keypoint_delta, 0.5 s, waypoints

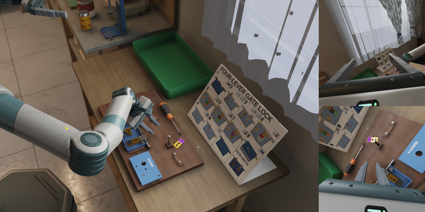R -29 1045 867, 41 89 19, -58 41 -70, 31. L -357 613 1145, 99 7 -14, -15 12 -98, 128. Base. Camera 1125, 0 72 69, 100 0 0

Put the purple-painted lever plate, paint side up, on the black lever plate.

R598487508461536427420509516 L500500500500500501501501501 B500500500
